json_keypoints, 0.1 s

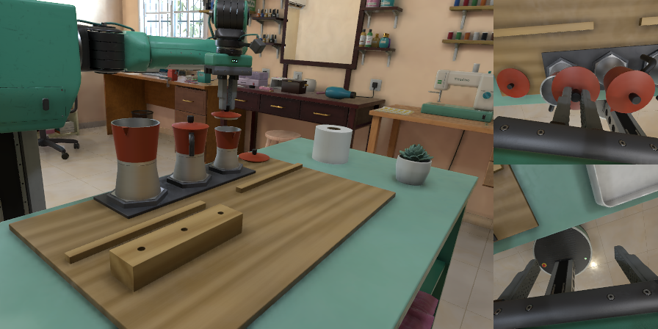R 380 -196 267, 1 0 -100, 0 -100 0, 110. L 415 416 207, 0 -1 -100, -9 -100 1, 14. Base. Camera 1099 -144 337, -69 65 -31, 67 74 6
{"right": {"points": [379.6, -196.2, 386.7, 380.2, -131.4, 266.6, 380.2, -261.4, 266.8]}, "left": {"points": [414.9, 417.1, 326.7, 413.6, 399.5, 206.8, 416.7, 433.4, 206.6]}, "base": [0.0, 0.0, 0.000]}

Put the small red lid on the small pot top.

{"right": {"points": [379.3, -196.1, 386.8, 380.1, -131.3, 266.6, 380.0, -261.3, 266.9]}, "left": {"points": [385.5, 440.0, 319.8, 383.7, 424.8, 199.9, 386.4, 454.6, 199.8]}}
